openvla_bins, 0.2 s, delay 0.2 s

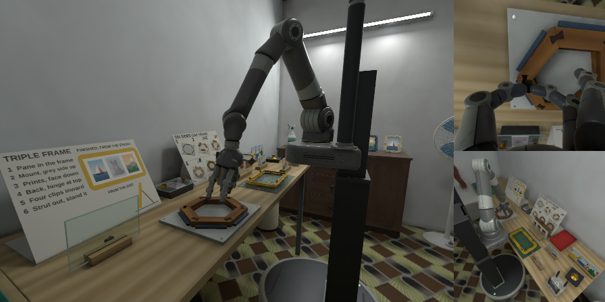R 3 161 859, -9 99 14, -48 8 -88, 5, tips 0 -17 158, 30 95 176, 0 11 160, -30 94 176. Base. Camera 361, 0 -99 -16

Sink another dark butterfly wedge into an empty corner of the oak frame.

129 128 128 128 128 128 0 128 128 128 128 128 128 128 128 128 128 128 128 128 128 128
